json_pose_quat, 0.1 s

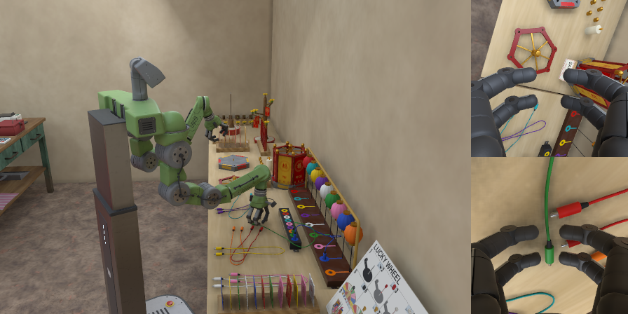R 508 -165 13, -12 -5 -99, -91 -40 13, 21, tips 19 -19 131, 18 19 130, -18 19 131, -18 -19 130. L 597 357 298, 49 16 -86, 87 -11 48, 28, tips 18 22 131, 18 -22 131, -18 -22 131, -18 22 131. Base. Camera -511 -1654 1019, 48 80 -34, 86 -52 0
{"right": {"position": [0.508, -0.165, 0.013], "rotation": [0.054, 0.834, -0.547, -0.037], "gripper": 0.021, "thumb": [0.019, -0.019, 0.131], "index": [0.018, 0.019, 0.130], "middle": [-0.018, 0.019, 0.131], "ring": [-0.018, -0.019, 0.130]}, "left": {"position": [0.597, 0.357, 0.298], "rotation": [0.114, 0.705, 0.657, 0.241], "gripper": 0.028, "thumb": [0.018, 0.022, 0.131], "index": [0.018, -0.022, 0.131], "middle": [-0.018, -0.022, 0.131], "ring": [-0.018, 0.022, 0.131]}, "base": [0.000, 0.000, 0.000]}

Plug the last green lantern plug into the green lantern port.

{"right": {"position": [0.508, -0.165, 0.002], "rotation": [0.053, 0.835, -0.547, -0.036], "gripper": 0.022, "index": [0.018, 0.019, 0.131]}, "left": {"rotation": [0.114, 0.705, 0.656, 0.242]}}
